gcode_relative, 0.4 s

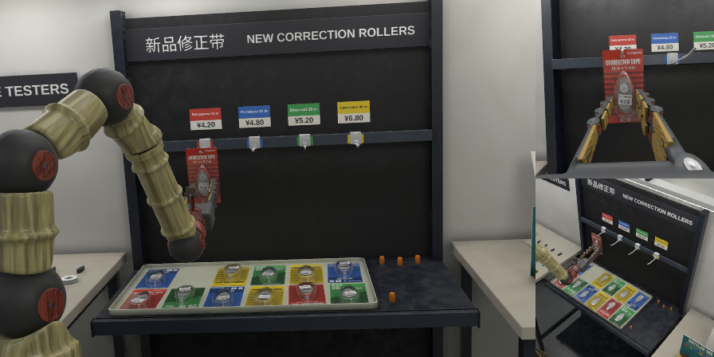R 725 -131 251, 96 8 27, 8 -100 0, 45. Base. Camera -862 -551 566, 97 15 -18, 14 -99 -5

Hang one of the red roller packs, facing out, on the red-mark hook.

G91 G1 X3.2 Y0.7 Z-1.8 A0.0 B0.0 C0.0 S43.3
